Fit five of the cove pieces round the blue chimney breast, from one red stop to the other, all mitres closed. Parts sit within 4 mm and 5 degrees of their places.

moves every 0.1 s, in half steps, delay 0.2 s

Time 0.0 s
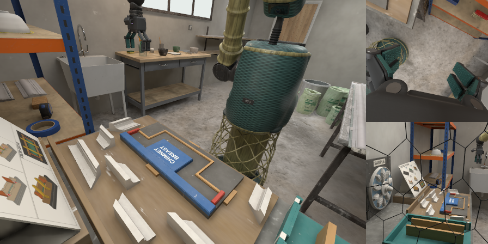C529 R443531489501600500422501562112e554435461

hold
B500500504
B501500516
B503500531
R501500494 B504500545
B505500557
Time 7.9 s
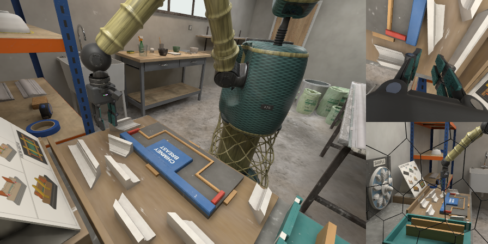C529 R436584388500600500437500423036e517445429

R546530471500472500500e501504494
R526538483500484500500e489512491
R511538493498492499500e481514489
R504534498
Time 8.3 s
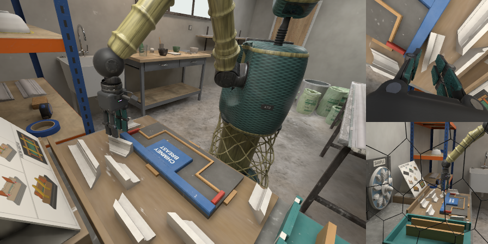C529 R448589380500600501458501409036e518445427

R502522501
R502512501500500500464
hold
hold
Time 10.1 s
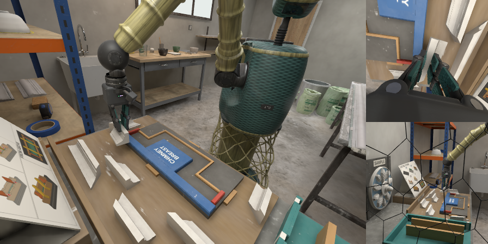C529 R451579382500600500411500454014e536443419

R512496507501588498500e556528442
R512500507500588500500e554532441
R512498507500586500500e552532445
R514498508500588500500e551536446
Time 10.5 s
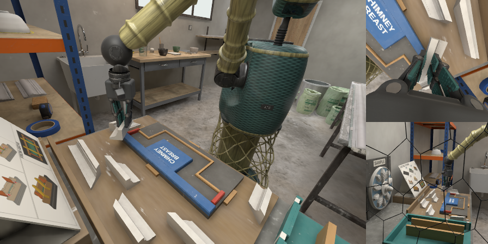C529 R454577383500600500402500518014e548449407

R514500508500588500500e548540449
R512500507500586500500e545542450
R512500507500586500500e543542453
R514500508500588500500e540544454
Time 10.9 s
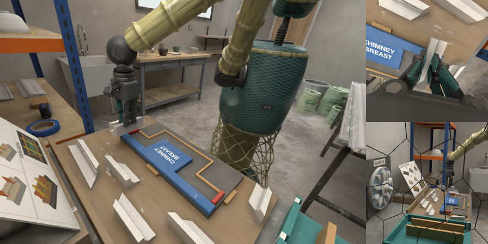C529 R457577385500600500439500579014e559457396

R514500508500588500500e538544457
R512498507500588500500e536544461
R512498507500588500500e534546462
R514500508500586500500e532546465
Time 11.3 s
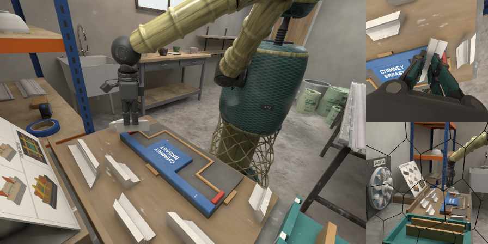C529 R459577386500600500492500600014e568466387

R514500508500586500500e528544468
R512502507500578500500e523540472
R509504505498566499500e518536476
R507512504500544500500
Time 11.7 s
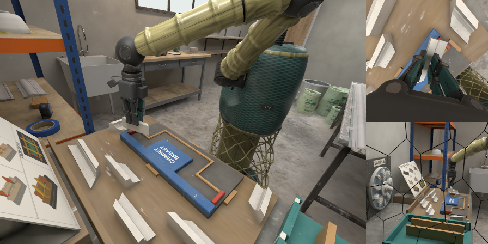C529 R462578388500600500557500582014e574475380

R503518502500524500500
R502522501500510500500
R502522501500504500500
R502514501
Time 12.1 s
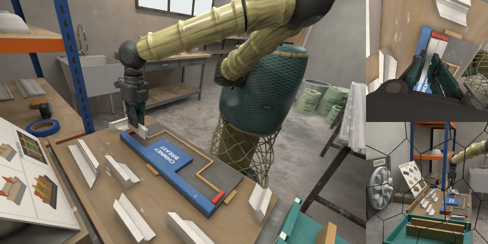C529 R462582388500600500570500571014e575480377

R500506500
R500502500
hold
hold
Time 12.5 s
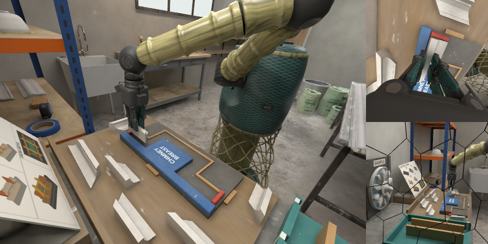C529 R462584388500600500570500571014e574481377

hold
R502502501
R501510498498500499500
R501516498
R500520500
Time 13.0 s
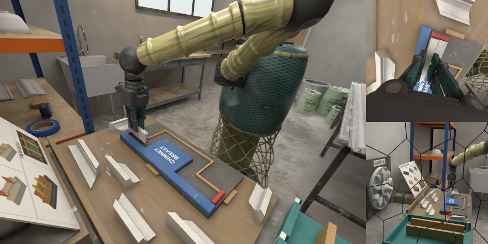C529 R463585388500600499570500571014e574481376

R502520501e496514491
R502518501
R502514501
R500510500
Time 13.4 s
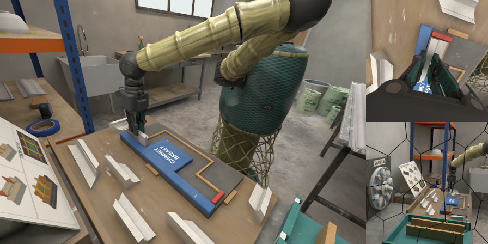C529 R463589388500600499570500571014e572483375

R500508500
R500506500
hold
hold
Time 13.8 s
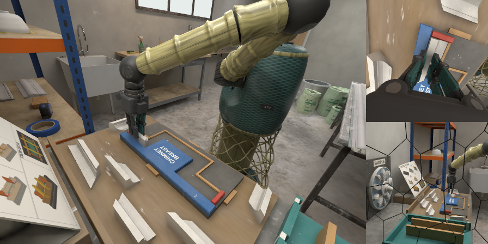C529 R462591388500600499570500571014e571484375

R502504501500500500522
hold
hold
hold
R500494500
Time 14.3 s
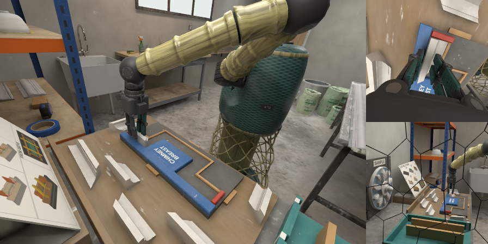C529 R462592388500600500570500571036e571484375

R500486500
R501478498
R502470497
R500470484e512498502
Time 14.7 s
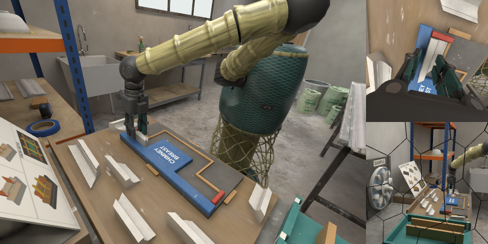C529 R462589388500600499570500571036e572482375

R495478465e509508496
R492490438e506516490
R490496409e503524486
R488498392e501530482
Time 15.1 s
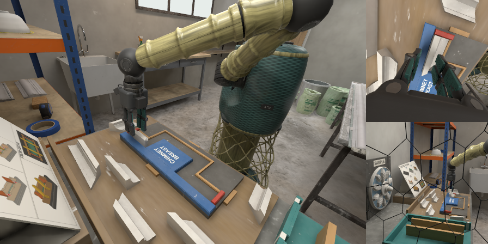C529 R462584380500600500570500571036e574483375

R488500385e495534481
R487500389e489532482
R488502401e487528486
R491502423
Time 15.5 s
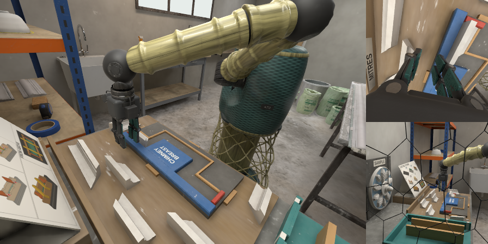C529 R459584357500600500570499571036e573491371

R496504454
R499506478
R500508493499502502500
R498508499
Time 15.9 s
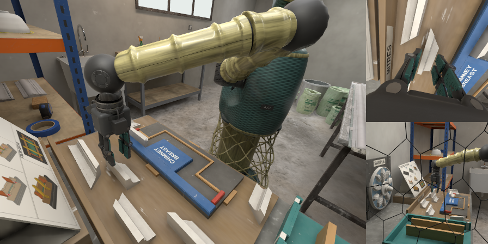C529 R458585345500600500570500571036e571494369

hold
R501502503
R502500501
hold
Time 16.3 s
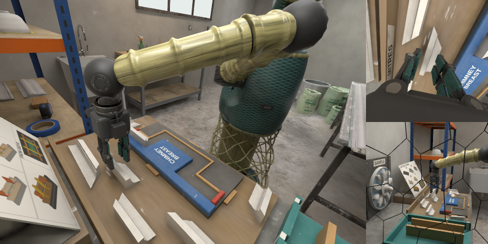C529 R457586345500600500571500571036e571494369

hold
hold
R499508502501500498500
R499520502
R499530502e493516492
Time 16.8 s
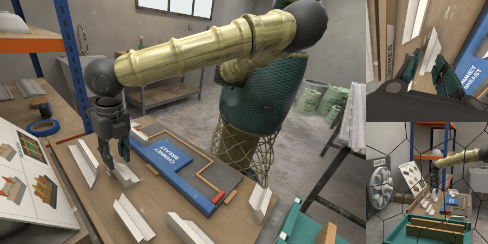C529 R457587345500600500571500571036e571495369

R500532500e496518491
R503526499e497514494
R502518501e498510496
R502510501
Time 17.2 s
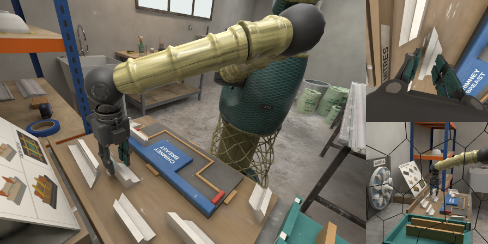C529 R457593345500600501571499571036e569498367

hold
hold
R500498500500500500464
hold
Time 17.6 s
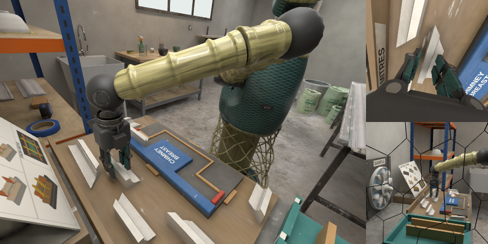C529 R457595345500600501571499571036e569498367

hold
hold
hold
hold
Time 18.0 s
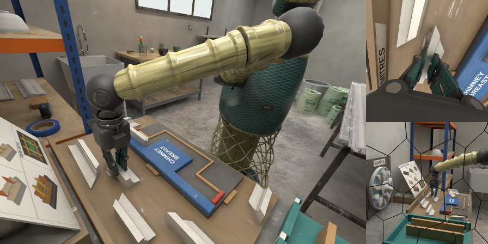C529 R457595345500600501571499571014e569498367

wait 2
Re494484506
Re480458519
Re470440529
Re465438533
Re461438535
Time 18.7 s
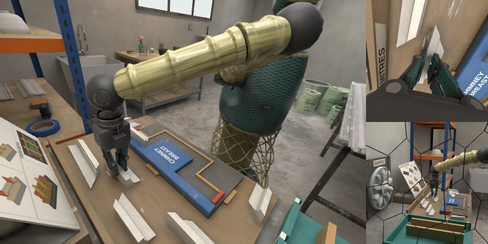C529 R457595345500600501571499571014e566491370

Re458442538
Re457444540
Re455448539
Re452450539
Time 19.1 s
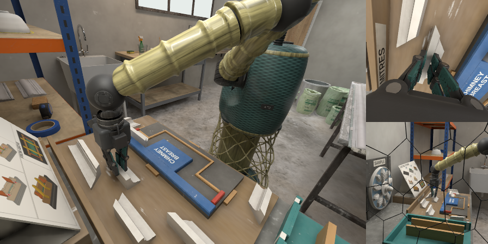C529 R457595345500600501571499571014e557479378

Re451454541
Re450458543
Re450462543
Re448464542
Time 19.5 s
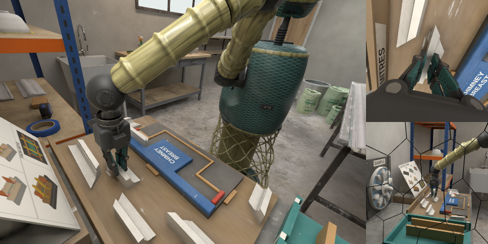C529 R457595345500600501571499571014e548469386

Re448466542
R502498501e448470542
Re447474544
Re448478542
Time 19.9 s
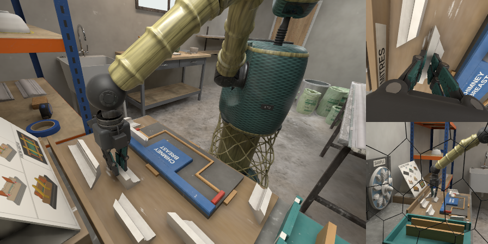C529 R457595345500600501571499571014e537462395

Re448482542
R503496499e452484539
R505488499e474486529
R514474496e502484517
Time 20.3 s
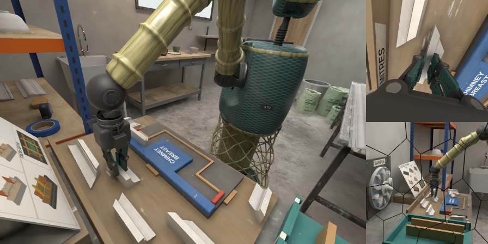C529 R457595345500600501571499571014e527458403

R538458494e534474513
R565444491e559464513
R590436487e580460518
R609436482e590460519
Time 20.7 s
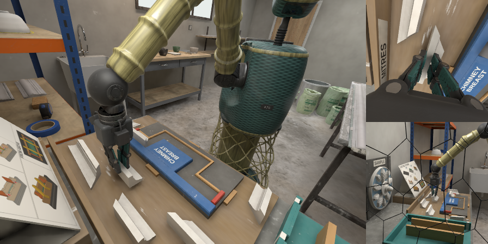C529 R464587344500600500571500571014e533452407

R618448480e594466517
R619462478e592474513
R618480480e585484509
R619492478e580490505
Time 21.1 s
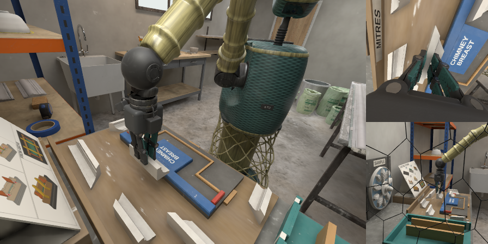C529 R486577341500600500571500571014e553445411

R608502481498498499500e571496501
R591508483e557500501
R563518490
R533524494
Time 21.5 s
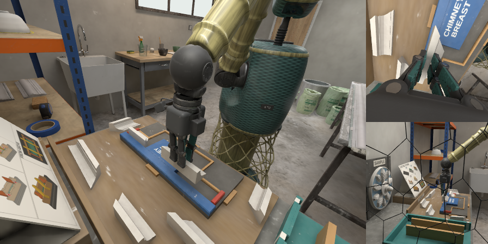C529 R512576336499600500570501571014e569444412

R514528496
R505528499
R502520501
R499508502
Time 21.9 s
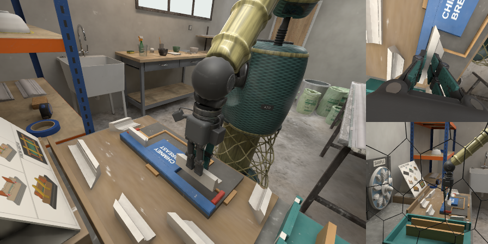C529 R516582335500600500570500571014e570446409

R499502502
hold
hold
hold
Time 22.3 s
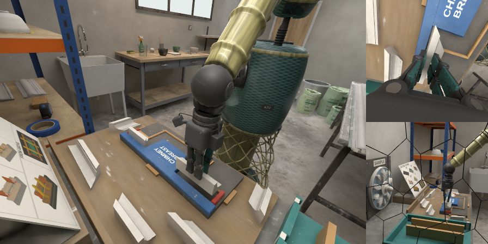C529 R516584335500600500570500571014e570446409

R500506500
R500512500502500501500
R500518500
R500520500
R500520500
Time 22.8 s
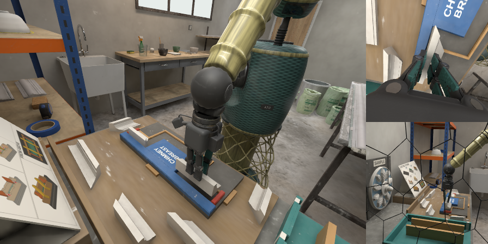C529 R516586335500600501570500571014e570448407

R500518500
R502514501
R502510501
R500506500
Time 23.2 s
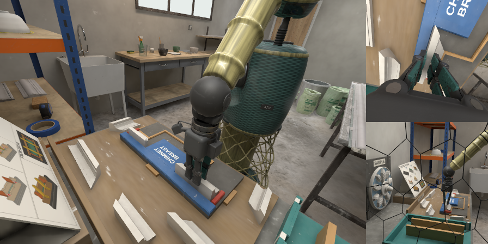C529 R516590335500600501570500571014e569449405

R500506500
hold
hold
R500504500500500500522
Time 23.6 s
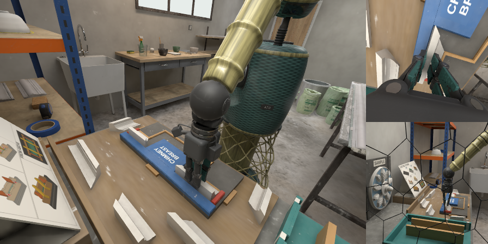C529 R516591335499600501570500571014e568450404

hold
hold
hold
R502492501
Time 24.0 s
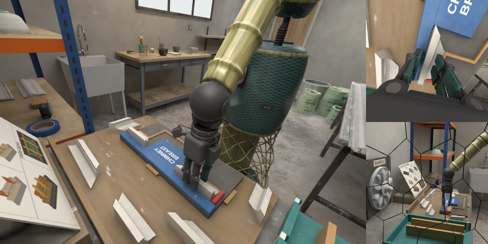C529 R516592335500600501570500571036e568450404

R502486501
R502478501
R502470501500498500500
R511470497500490500500
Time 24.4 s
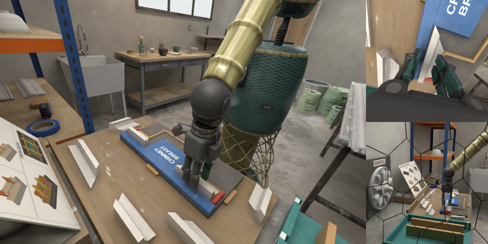C529 R516588335499600501570500571036e569449405

R526478494500476500500
R545488489500456500500
R564494486500436500500
R577498482500424500500
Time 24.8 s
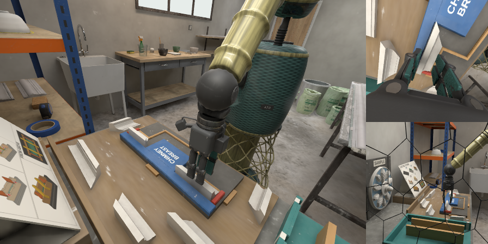C529 R523584333499600500550500586036e570446409

R584498481500418500500
R585500480501414498500
R585500480501414498500e470494508
R585500480500416500500e469496505
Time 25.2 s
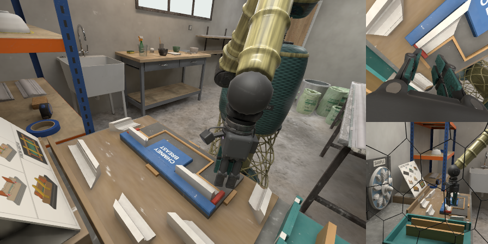C529 R539584330499600500498500600036e567443412

R585500480498416499500e472500500
R582500482499420497500e474504497
R572500483501430498500e476506493
R554502487501448498500
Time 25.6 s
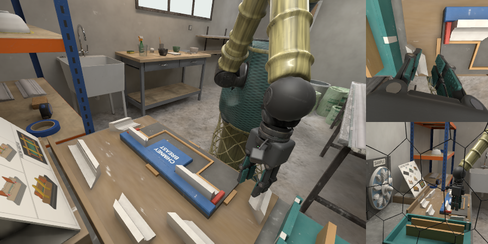C529 R559584325500600500435500576036e563443413

R532504493500468500500
R515508497498484499500
R504508500
R500508500
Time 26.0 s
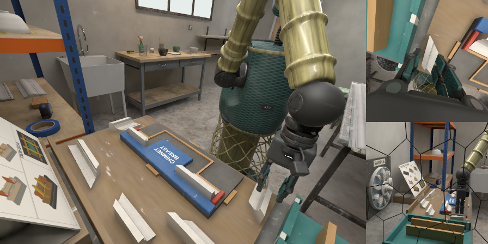C529 R565586324500600500420500560036e560445411

hold
R502502501
hold
hold
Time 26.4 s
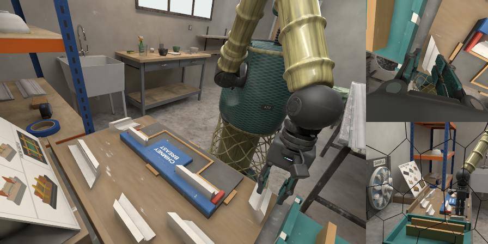C529 R565586324500600500420500560036e560445410

hold
R498510499502500501500
R497520498
R499528497
R498532499
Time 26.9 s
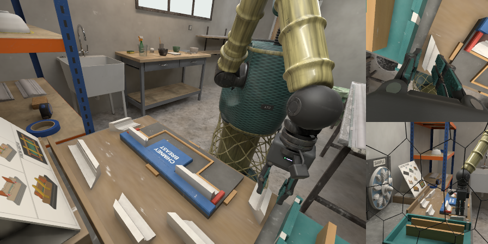C529 R565588324500600500420500560036e560446409

R500528500
R500520500
R502510501
hold
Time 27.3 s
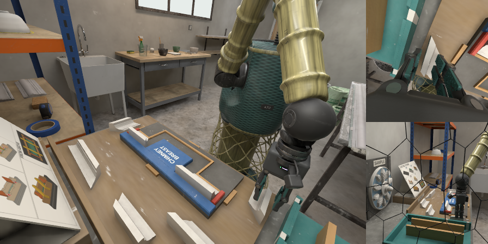C529 R564594323500600500420500560036e560449405

R500500500
R500500500501500498464
hold
hold
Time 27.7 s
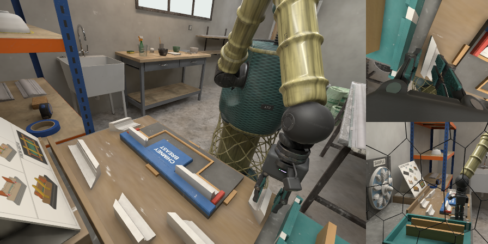C529 R565595323500600500420500560036e560449405

hold
hold
hold
R497486501
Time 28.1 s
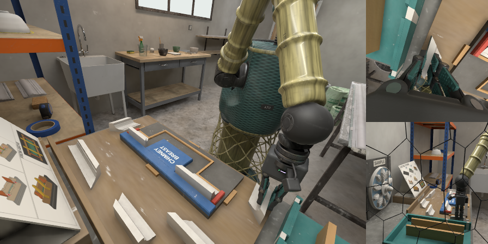C529 R565595323501600501420500560013e560449405

R492472507
R476452521499502502500
R456440537
R431432555500504500500
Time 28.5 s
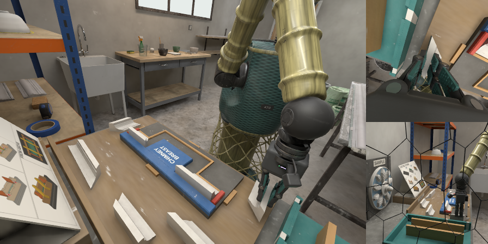C529 R562590325500600501421500561013e559446409

R414440570
R402454578502504501500
R400470579502506501500e442470573
R401486580
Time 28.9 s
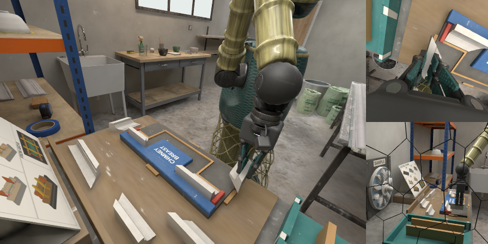C529 R542577341500600500422500563013e549436426

R399496580502504501500
R399498580502504501500
R398498582501506503500
R399500583501506503500
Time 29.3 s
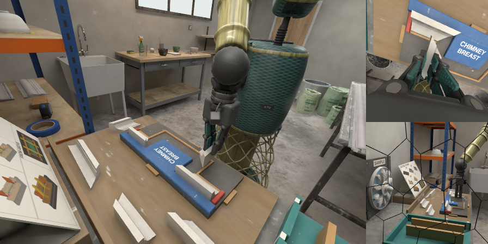C529 R520575358501600500425501566013e536433440

R400500581e447496564
R399498580502504501500
R400500579502506501500
R409500570
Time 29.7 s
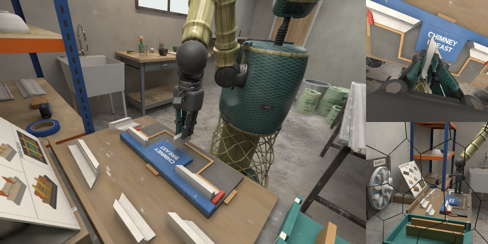C529 R501575374501600500427501568013e524431455

R420500563501502503500
R444502546501502503500
R465506528501502503500
R484510512
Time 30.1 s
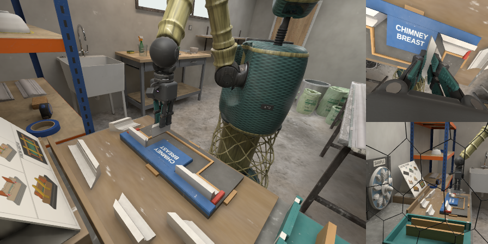C529 R484576387501600500429501570013e517432465

R495512504
R499510502
hold
R501500498
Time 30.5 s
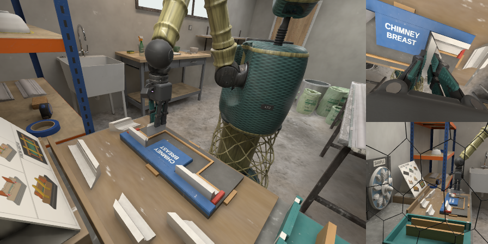C529 R483578389500600500429500570013e516433464

hold
hold
hold
R504506498
R506516494501500498500
